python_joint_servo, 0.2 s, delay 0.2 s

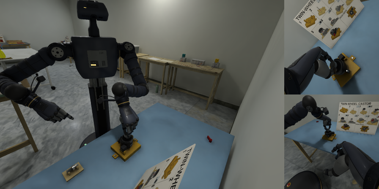R joints 1 63 -10 119 98 -58 4, 395 -214 146, -31 53 -79, 87 50 0, 45, tips 15 5 124, 15 88 125, 6 43 74, -10 40 66, -21 39 59. L joints 41 10 -46 94 5 -93 53, 589 46 97, 1 0 -100, -99 -15 -1, 11, tips 15 -29 124, 15 -65 125, 7 -45 62, -10 -43 56, -22 -42 51. Torso joints 737. Base. Camera 1045 -106 549, -81 40 -44, 42 91 5
right.servo_j([0.025, 1.102, -0.166, 2.073, 1.714, -1.015, 0.077])
right.gripper.move(0.045)
right.move_thumb(0.015, 0.005, 0.124)
right.move_index(0.015, 0.088, 0.125)
right.move_middle(0.006, 0.043, 0.074)
right.move_ring(-0.010, 0.040, 0.066)
right.move_little(-0.021, 0.039, 0.059)
left.servo_j([0.710, 0.167, -0.805, 1.638, 0.093, -1.623, 0.920])
left.gripper.move(0.011)
left.move_thumb(0.015, -0.029, 0.124)
left.move_index(0.015, -0.065, 0.125)
left.move_middle(0.007, -0.045, 0.062)
left.move_ring(-0.010, -0.043, 0.056)
left.move_little(-0.022, -0.042, 0.051)
torso.move(0.737)
base.move(0.000, 0.000, 0.000)

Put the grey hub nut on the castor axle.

right.move_middle(0.006, 0.044, 0.073)
left.servo_j([0.702, 0.169, -0.808, 1.630, 0.088, -1.608, 0.923])
left.gripper.move(0.000)
left.move_thumb(0.015, -0.037, 0.122)
left.move_index(0.016, -0.057, 0.123)
left.move_little(-0.022, -0.041, 0.051)
